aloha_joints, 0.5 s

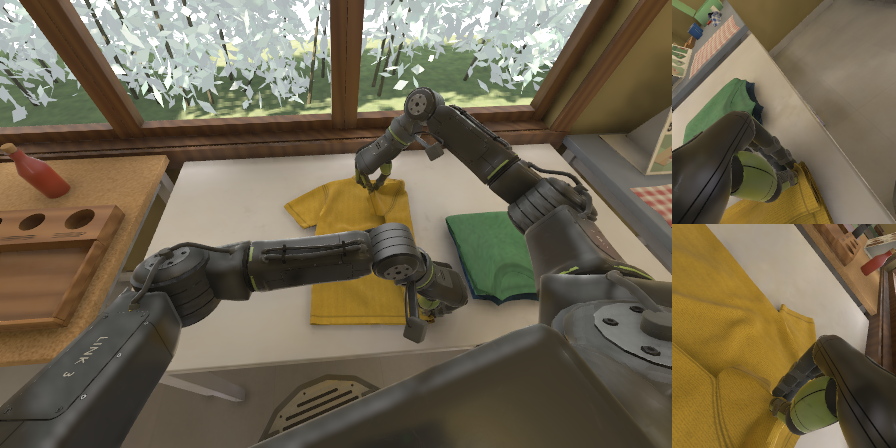R joints 55 46 -45 76 92 -84 -68, 526 -280 61, 6 -7 -100, 9 99 -6, 0, tips 15 33 124, 17 47 124, 4 45 124, -13 47 122, -27 49 109. L joints 64 -15 -93 90 69 -56 -5, 205 -268 29, -1 -1 -100, 33 94 -1, 0, tips 15 -37 125, 21 -52 126, 5 -52 126, -12 -48 122, -28 -49 109. Torso joints 345. Base. Head -20 52. Camera 93 -29 546, 58 -21 -79, -34 -94 0
[1.120, -0.262, -1.616, 1.572, 1.198, -0.985, -0.094, 0.00, 0.015, -0.037, 0.125, 0.021, -0.052, 0.126, 0.005, -0.052, 0.126, -0.012, -0.048, 0.122, -0.028, -0.049, 0.109, 0.953, 0.808, -0.777, 1.320, 1.599, -1.462, -1.182, 0.00, 0.015, 0.033, 0.124, 0.017, 0.047, 0.124, 0.004, 0.045, 0.124, -0.013, 0.047, 0.122, -0.027, 0.049, 0.109, 0.345, 0.000, 0.000, 0.000, -0.348, 0.909]

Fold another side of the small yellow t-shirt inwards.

[1.118, -0.264, -1.617, 1.569, 1.197, -0.983, -0.095, 0.00, 0.020, -0.074, 0.105, 0.019, -0.030, 0.116, 0.005, -0.041, 0.120, -0.012, -0.047, 0.122, -0.028, -0.049, 0.109, 0.937, 0.784, -0.790, 1.321, 1.566, -1.426, -1.144, 0.00, 0.017, 0.050, 0.118, 0.019, 0.036, 0.119, 0.005, 0.042, 0.122, -0.013, 0.047, 0.122, -0.027, 0.050, 0.109, 0.345, 0.000, 0.000, 0.000, -0.348, 0.909]
